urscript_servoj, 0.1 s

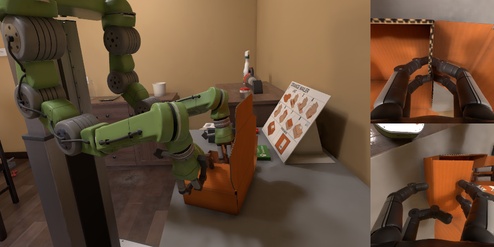R joints 10 -14 60 63 161 138 44, 491 -136 904, 5 52 -86, 8 85 52, 57, tips 18 -13 136, 18 60 146, -18 61 147, -18 22 97. L joints -7 -9 43 73 38 -115 -51, 531 143 834, 22 -2 -98, 10 100 0, 0, tips 19 2 143, 18 -12 148, -18 -5 138, -18 8 139. Torso joints 728. Base. Camera 685 -691 1255, -36 89 -29, 93 35 -7
servoj([0.1682, -0.2521, 1.0409, 1.0984, 2.8019, 2.4024, 0.7652]) # right
rq_move(139) # right
set_thumb([0.018, -0.013, 0.136]) # right
set_index([0.018, 0.060, 0.146]) # right
set_middle([-0.018, 0.061, 0.147]) # right
set_ring([-0.018, 0.022, 0.097]) # right
servoj([-0.1227, -0.1617, 0.7433, 1.2765, 0.6586, -2.0036, -0.8817]) # left
rq_move(255) # left
set_thumb([0.019, 0.002, 0.143]) # left
set_index([0.018, -0.012, 0.148]) # left
set_middle([-0.018, -0.005, 0.138]) # left
set_ring([-0.018, 0.008, 0.139]) # left
set_torso([0.728])
set_base([0.000, 0.000, 0.0000])

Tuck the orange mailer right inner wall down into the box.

servoj([0.1453, -0.2253, 0.9920, 1.0984, 2.8554, 2.3220, 0.8205]) # right
rq_move(138) # right
set_thumb([0.018, -0.013, 0.137]) # right
set_index([0.018, 0.061, 0.147]) # right
set_middle([-0.018, 0.061, 0.146]) # right
servoj([-0.1226, -0.1586, 0.7489, 1.2678, 0.6678, -2.0209, -0.8725]) # left
set_thumb([0.019, -0.004, 0.139]) # left
set_index([0.018, 0.002, 0.142]) # left
set_middle([-0.018, 0.008, 0.132]) # left
set_ring([-0.018, -0.006, 0.133]) # left
set_torso([0.721])
set_base([0.000, 0.000, -0.0001])
